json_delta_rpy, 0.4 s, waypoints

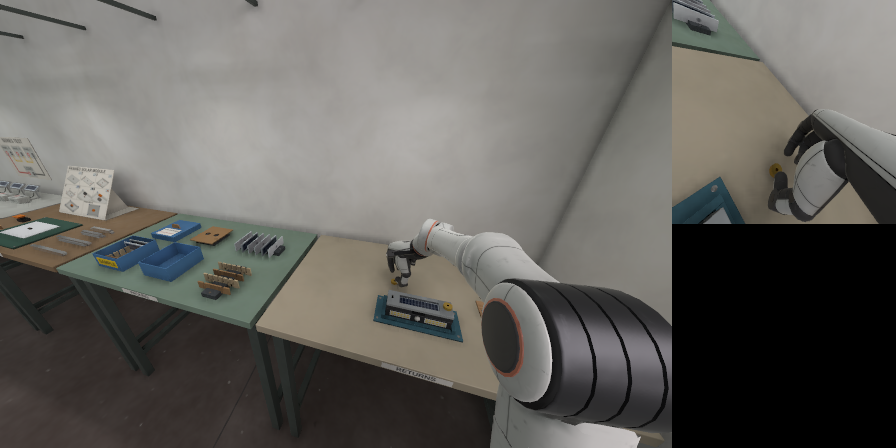R 712 54 28, 4 1 -100, 95 30 4, 18, tips 24 39 155, 24 94 157, 9 62 105, -14 57 94, -30 55 85. Base. Camera 32 171 576, 88 14 -45, 15 -99 0

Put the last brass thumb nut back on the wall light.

{"arm": {"position": {"x": -1.0, "y": -2.1, "z": -28.3}, "grip": 0.12, "thumb": {"thumb_x": 0.0, "thumb_y": 1.0, "thumb_z": 0.0}, "index": {"index_x": 0.0, "index_y": -0.2, "index_z": -0.1}, "middle": {"middle_x": -0.1, "middle_y": 0.1, "middle_z": 0.3}, "ring": {"ring_x": 0.0, "ring_y": 0.0, "ring_z": 0.1}, "little": {"little_x": 0.8, "little_y": 0.2, "little_z": -0.6}}}
